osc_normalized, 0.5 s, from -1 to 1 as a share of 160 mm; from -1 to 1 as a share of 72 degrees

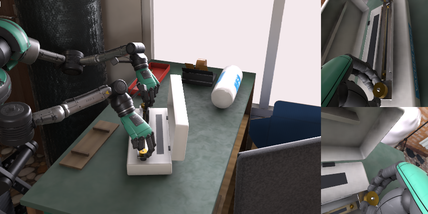R 651 -91 86, -1 0 -100, 81 -58 0, 21, tips 24 29 123, 23 64 125, 6 66 125, -10 43 56, -22 42 51. L 604 217 86, 0 -1 -100, -61 79 0, 18, tips 8 -31 122, 23 -68 126, 6 -59 124, -10 -43 56, -22 -42 51. Base. Camera 855 -1092 847, -12 85 -50, 99 14 -1

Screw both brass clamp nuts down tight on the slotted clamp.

[-0.001, -0.001, 0.003, 0.000, 0.000, 0.000, 0.16, -0.046, -0.044, 0.008, 0.007, 0.063, 0.006, 0.000, 0.039, 0.007, 0.001, -0.018, 0.055, 0.003, -0.013, 0.048, -0.001, 0.001, 0.003, 0.000, 0.000, 0.000, 0.17, 0.036, 0.052, 0.013, 0.007, -0.032, -0.002, 0.004, -0.077, 0.010, 0.002, 0.018, 0.062, 0.000, 0.008, 0.044, -0.002, 0.000, -0.001]
